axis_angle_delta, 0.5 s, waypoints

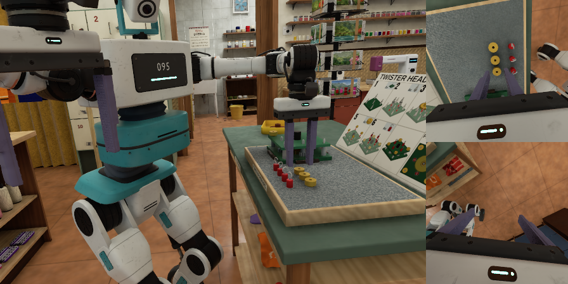R 330 -386 219, 0 0 -100, 0 -100 0, 128. L 496 115 73, 0 0 -100, -77 -63 0, 42. Base. Camera 707 -564 333, -56 78 -28, 82 57 -6

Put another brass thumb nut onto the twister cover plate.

right position: 0.0 0.0 0.0
left position: 0.0 0.0 -2.4; rotation: -0.41 -0.69 -0.60 0.2
base: 0.0 0.0 0.0
